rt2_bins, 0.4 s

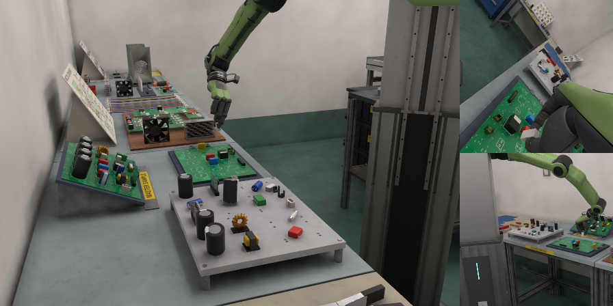R 66 -589 70, 30 -13 -95, 70 70 13, 2, tips 17 34 124, 18 57 125, 6 45 62, -10 43 56. Base. Camera 1205 2 414, -85 -41 -33, -43 90 -2

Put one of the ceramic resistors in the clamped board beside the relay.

0 132 134 97 107 123 113 255 129 128 129 128 128 128 128 128 128 128 128 128 128 128 128
